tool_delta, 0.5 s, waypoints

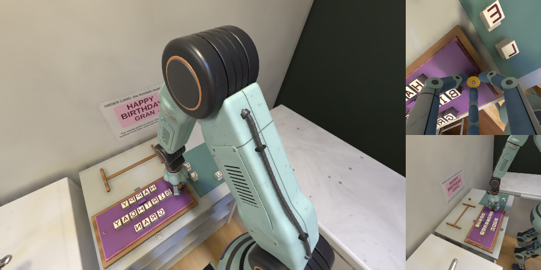R -103 672 333, 0 100 0, 87 0 -49, 26, tips 0 -21 145, 19 9 146, -18 11 146. Base. Camera 1544, 0 73 68, 100 0 0

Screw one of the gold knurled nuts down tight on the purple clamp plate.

R500500498500500487509t500495501i504504501m497502501 B500500500
